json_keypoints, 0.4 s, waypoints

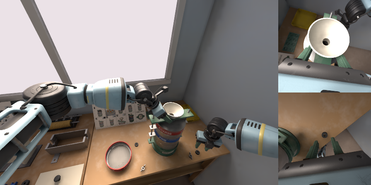R 408 -380 75, 1 0 -100, -31 -95 0, 42. L 467 -140 297, 13 -63 -77, -98 -21 1, 73. Base. Camera 107 1 695, 82 1 -57, 1 -100 0
{"right": {"points": [406.6, -380.8, 194.7, 417.2, -351.0, 74.9, 398.1, -409.9, 74.6]}, "left": {"points": [451.6, -65.4, 389.5, 421.6, -150.0, 297.4, 512.1, -130.8, 296.7]}, "base": [0.0, 0.0, 0.000]}

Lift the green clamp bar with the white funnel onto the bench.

{"right": {"points": [407.5, -381.1, 193.9, 417.5, -351.0, 74.1, 398.6, -410.0, 73.7]}, "left": {"points": [451.8, -65.8, 387.7, 422.1, -150.6, 295.7, 512.5, -131.2, 295.1]}, "base": [-0.1, 0.1, 0.000]}
